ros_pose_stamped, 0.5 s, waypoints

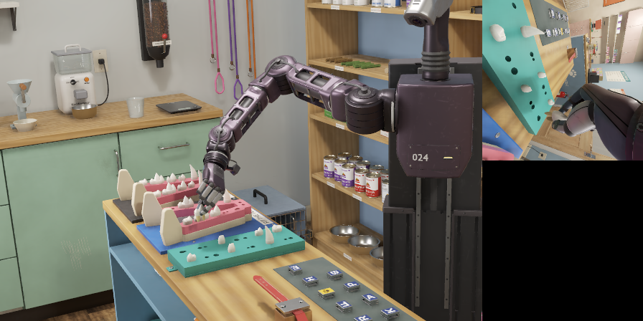R 199 -557 115, 40 -50 -77, 78 62 0, 4, tips 12 28 105, 13 52 106, 5 37 58, -8 34 51, -18 34 47. Base. Camera 1787 19 712, -92 -27 -27, -27 96 -5
pose: {position: {x: 0.1993, y: -0.5569, z: 0.1154}, orientation: {x: 0.407, y: 0.848, z: -0.149, w: 0.306}}
gripper: {position: 0.0036}
thumb: {thumb_x: 0.0124, thumb_y: 0.0283, thumb_z: 0.1050}
index: {index_x: 0.0131, index_y: 0.0518, index_z: 0.1056}
middle: {middle_x: 0.0054, middle_y: 0.0370, middle_z: 0.0576}
ring: {ring_x: -0.0079, ring_y: 0.0342, ring_z: 0.0515}
little: {little_x: -0.0177, little_y: 0.0335, little_z: 0.0470}
base: {forward: 0.0000, left: 0.0000, turn_left: 0.000}

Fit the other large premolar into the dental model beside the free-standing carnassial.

pose: {position: {x: 0.0617, y: -0.6017, z: 0.1278}, orientation: {x: 0.459, y: 0.820, z: -0.164, w: 0.299}}
gripper: {position: 0.0000}
thumb: {thumb_x: 0.0127, thumb_y: 0.0338, thumb_z: 0.1037}
index: {index_x: 0.0138, index_y: 0.0464, index_z: 0.1042}
middle: {middle_x: 0.0054, middle_y: 0.0370, middle_z: 0.0581}
ring: {ring_x: -0.0080, ring_y: 0.0342, ring_z: 0.0513}
little: {little_x: -0.0175, little_y: 0.0336, little_z: 0.0471}
base: {forward: -0.0001, left: 0.0001, turn_left: 0.000}
